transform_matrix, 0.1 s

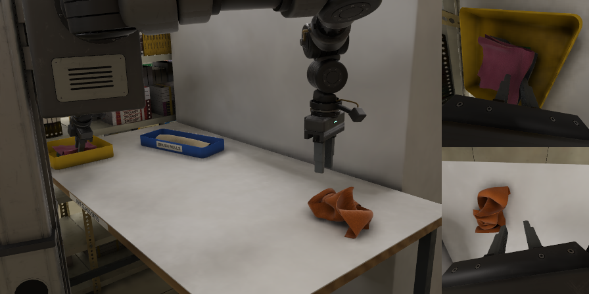R 540 -106 172, 0 0 -100, -84 -55 0, 35. L -1 745 51, -16 47 -87, 27 -82 -50, 22. Base. Camera 22 -938 514, 29 91 -29, 95 -32 -4
right matrix: 0.547 -0.837 0.000 0.540 -0.837 -0.547 0.001 -0.106 -0.001 -0.001 -1.000 0.172; gripper: 0.035
left matrix: 0.950 0.269 -0.160 -0.001 0.313 -0.824 0.473 0.745 -0.004 -0.499 -0.867 0.051; gripper: 0.022
base: 0.000 0.000 0.000

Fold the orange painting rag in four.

right matrix: 0.547 -0.837 0.000 0.540 -0.837 -0.547 0.002 -0.106 -0.001 -0.001 -1.000 0.172
left matrix: 0.950 0.269 -0.160 0.000 0.313 -0.824 0.473 0.741 -0.004 -0.499 -0.866 0.054; gripper: 0.026
